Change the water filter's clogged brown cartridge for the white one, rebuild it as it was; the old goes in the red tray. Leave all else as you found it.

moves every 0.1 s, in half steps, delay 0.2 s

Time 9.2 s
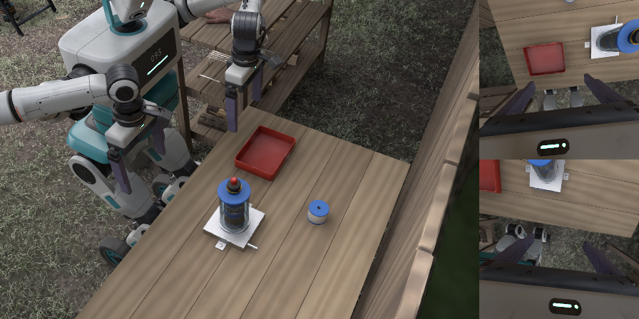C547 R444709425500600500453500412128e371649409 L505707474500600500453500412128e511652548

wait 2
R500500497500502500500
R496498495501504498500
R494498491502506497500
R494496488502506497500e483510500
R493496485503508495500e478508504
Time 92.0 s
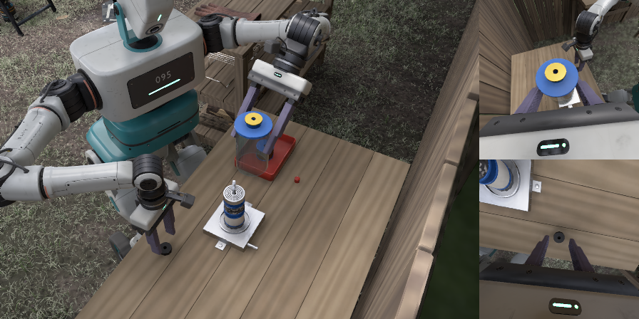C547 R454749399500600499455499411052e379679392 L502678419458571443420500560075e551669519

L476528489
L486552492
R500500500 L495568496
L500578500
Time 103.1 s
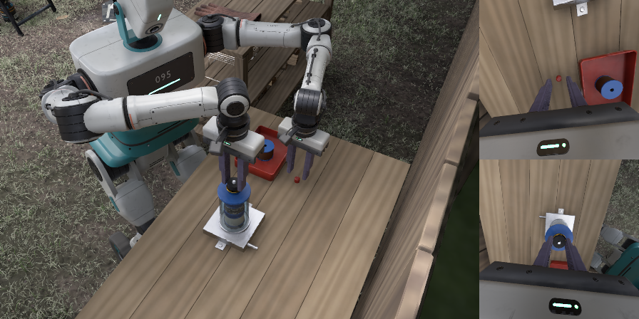C547 R498712418500600500427500569032e424651411 L543748456500600500415500553038e557683530

R503504500500554500500e498486509
R503504500500542500500
R503504500500540500500
R503504500500540500500
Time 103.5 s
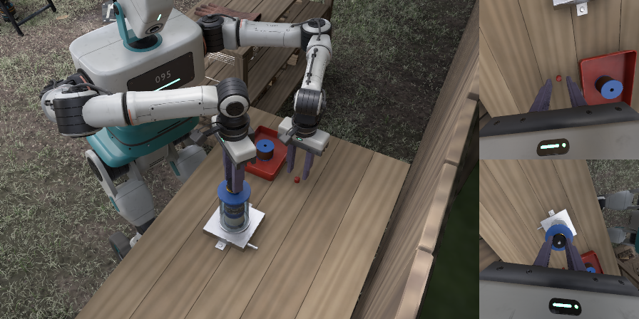C547 R498712418500600500464500593032e423648413 L543748456500600500415500553038e557682530

R503504500500544500500
R503504500500570500500
R503504500500600500500
R503504500500614500500e499476522
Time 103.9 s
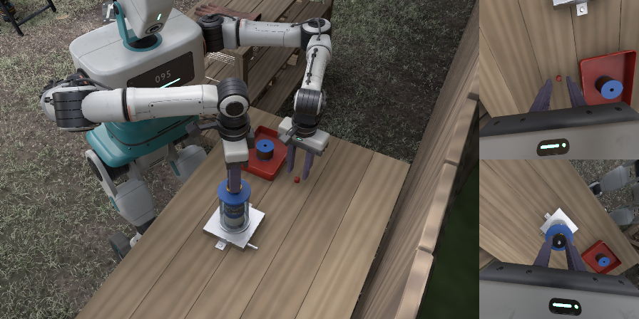C547 R498712418500600500498500600032e423646414 L543748456500600500415500553038e557682530

R503504500500616500500
R503504500500616500500
R501504498500618500500
R501504498500618500500e501476528
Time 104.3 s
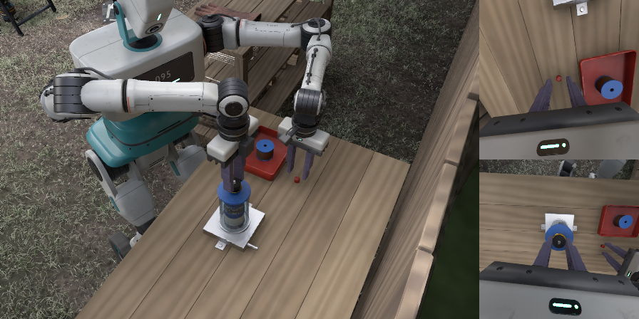C547 R498712418500600500581500559032e423641419 L543748457500600500415500553038e557682530

R501504498500610500500e502482524
R501504498500584500500e501496506
R501504498500554500500
R501504498500542500500
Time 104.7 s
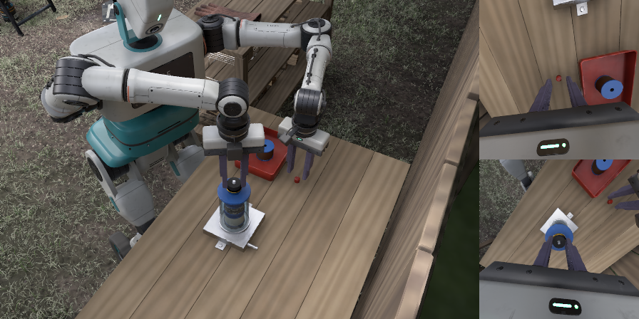C547 R498712418500600501599500485032e423638423 L543748457500600500415500553038e557683530

R501504498498540499500e499498502
R501504498498538499500e499504494
R501504498500544500500
R501504498500572500500e500500500
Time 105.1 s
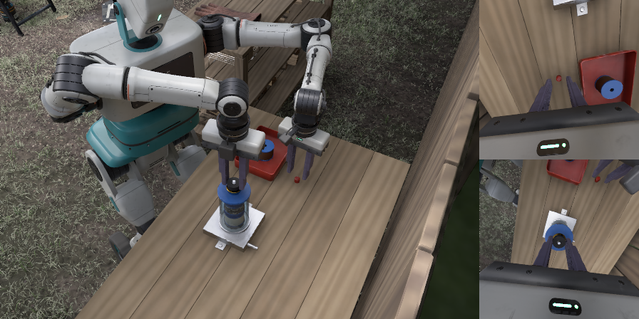C547 R498712418500600500591500459032e423638423 L543748456500600500415500553038e557683530

R501504498500594500500
R500504497500564500500
R500504497500522500500
hold
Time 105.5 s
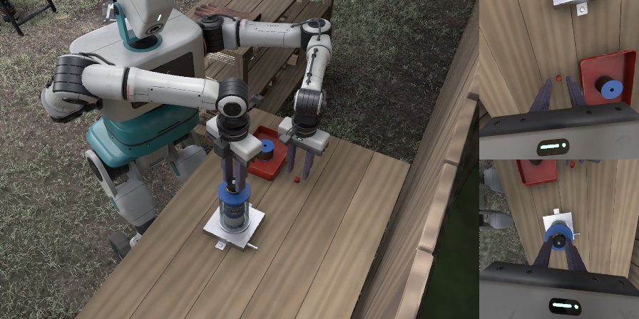C547 R498712418500600500555500417032e424637424 L543748457500600500415500553038e557683530

hold
R500500500
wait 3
R500502500500496500512
R500502497500486500500
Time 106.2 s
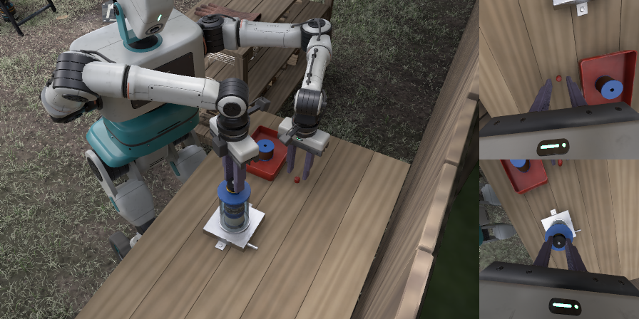C547 R498712418500600500554500416032e424637424 L543748456500600500415500553038e557683530

R498504499500446500500
R498504499498406499500
R500502500500388500500
R502498501500384500500
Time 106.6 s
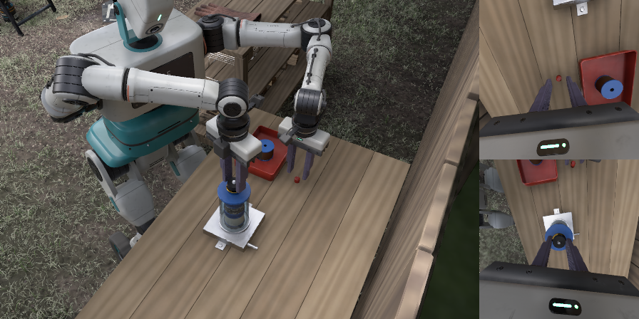C547 R498713418500600500583500444044e423639421 L543748456500600500415500553038e557683530

R503500500500384500500
R500500500500384500500e498518483
R498500499500384500500
R500500500500384500500
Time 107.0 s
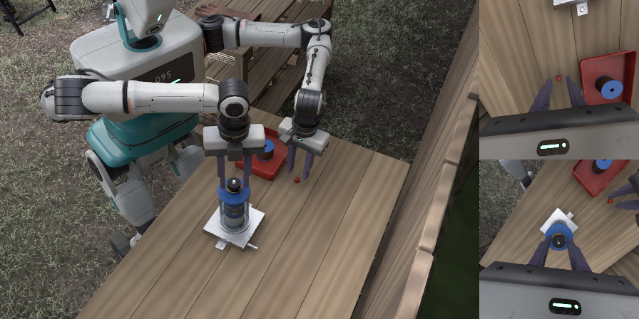C547 R498712418500600500596500529044e423644416 L543748456500600500415500553038e557683530

R500500500500386500500
R500500500501386498500
R500500500501384498500
R500500500500384500500e502516491
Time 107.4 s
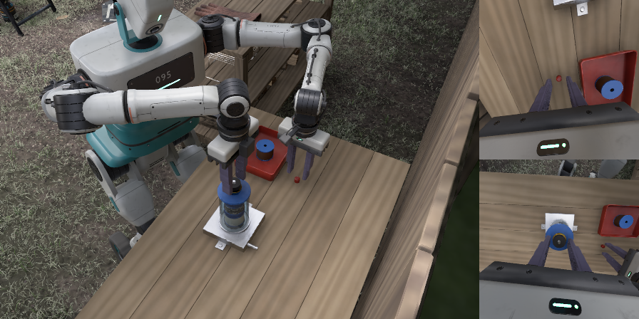C547 R498712418500600500527500596044e423649412 L543748456500600500415500553038e557683530

R500500500500384500500
R499498502500384500500
R500500500500384500500
R500500500500384500500
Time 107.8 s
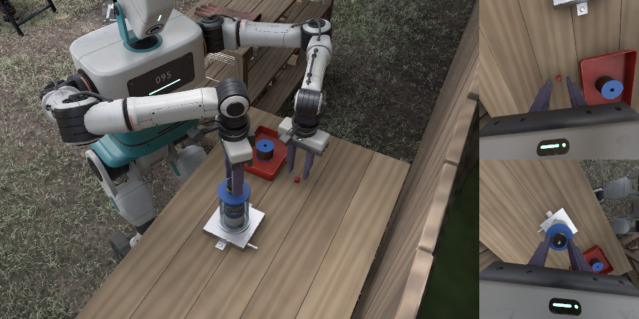C547 R498712418500600500451500587044e424654410 L543748456500600500415500553038e557683530

R500500500500386500500e502512494
R500500500500386500500
R500500500500384500500
R500500500500384500500
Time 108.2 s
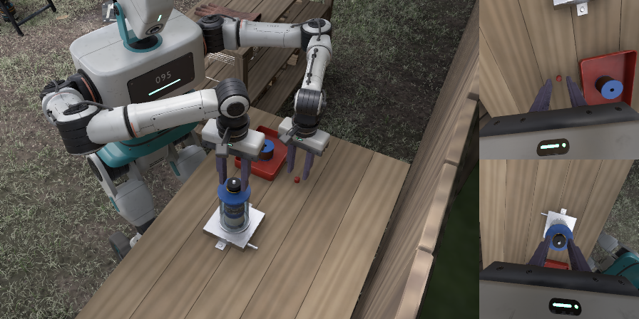C547 R498712418500600500401500517044e425657408 L543748456500600500415500553038e557683530

R500500500500384500500
R499500502500384500500
R500500500500384500500e504508498
R500500500500394500483
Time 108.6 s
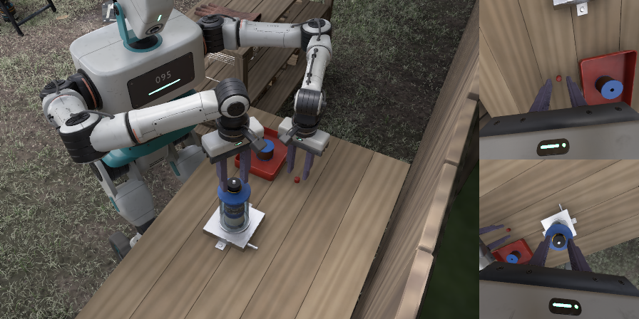C547 R498712418500600500425501434044e426662406 L543748456500600500415500553038e557683530

R500500500498436499500
R500500500498488499500
R500500500499550502500
R500500500502596501500
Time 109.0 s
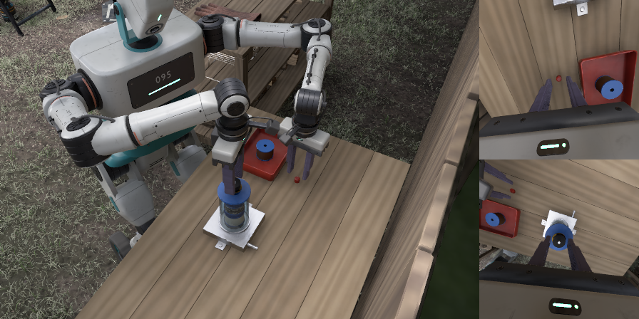C547 R498712418501600500465500406044e426663406 L543748456500600500415500553038e557683530

R500500500500612500500
R500500500500616500500
R500500500500616500500e495480506
R500500500500616500500
